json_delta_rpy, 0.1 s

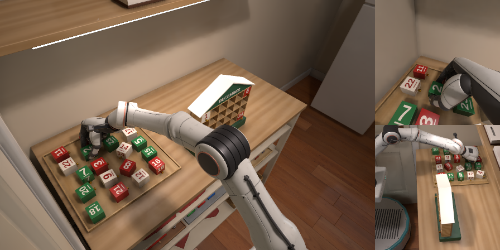R 824 263 39, -4 43 -90, 99 10 0, 22, tips 21 35 177, 22 95 178, 9 62 103, -14 57 92, -30 56 83. Base. Camera 89 345 852, 55 -44 -71, -58 -81 6

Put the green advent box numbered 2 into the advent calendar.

{"arm": {"position": {"x": 0.0, "y": -0.1, "z": 2.3}, "grip": 0.04, "thumb": {"thumb_x": 0.1, "thumb_y": 2.7, "thumb_z": -1.2}, "index": {"index_x": -0.1, "index_y": -1.9, "index_z": -0.9}, "middle": {"middle_x": 0.0, "middle_y": 0.5, "middle_z": -1.7}, "ring": {"ring_x": 0.0, "ring_y": 0.0, "ring_z": -2.2}, "little": {"little_x": 0.2, "little_y": 0.7, "little_z": -1.8}}}
